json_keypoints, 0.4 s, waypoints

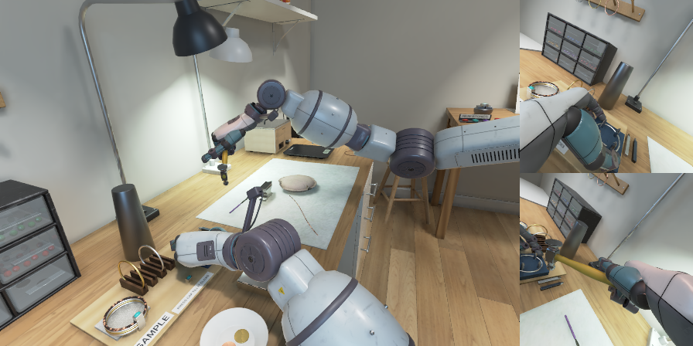R 1044 -92 138, 14 1 -99, 86 49 13, 0, tips 83 119 97, 33 54 71, 7 54 66. L 974 151 42, 52 -65 -55, -78 -63 0, 46, tips 23 -14 154, 22 -106 155, 9 -54 84. Base. Camera 601 559 426, 42 -82 -38, -90 -44 -6
{"right": {"points": [1026.8, -93.3, 256.5, 1035.4, -96.9, 136.5, 1052.7, -87.1, 139.1], "thumb": [82.6, 119.1, 97.4], "index": [32.5, 53.8, 70.8], "middle": [7.4, 54.0, 66.0]}, "left": {"points": [911.4, 229.2, 107.7, 948.5, 130.4, 41.8, 999.8, 171.5, 41.9], "thumb": [22.7, -13.7, 153.6], "index": [21.9, -105.9, 154.9], "middle": [8.7, -53.9, 83.8]}, "base": [0.0, 0.0, 0.000]}

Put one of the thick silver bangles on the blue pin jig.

{"right": {"points": [1027.1, -93.7, 257.1, 1035.3, -96.8, 137.0, 1052.6, -87.1, 139.6], "thumb": [84.0, 117.8, 98.0], "index": [32.9, 55.6, 69.6], "middle": [7.0, 56.1, 66.1]}, "left": {"points": [911.6, 229.1, 107.3, 942.3, 125.1, 41.5, 1006.3, 176.5, 41.5], "thumb": [20.6, -1.6, 152.7], "index": [21.4, -113.1, 154.4], "middle": [8.7, -54.2, 91.8]}, "base": [0.0, -0.1, 0.000]}
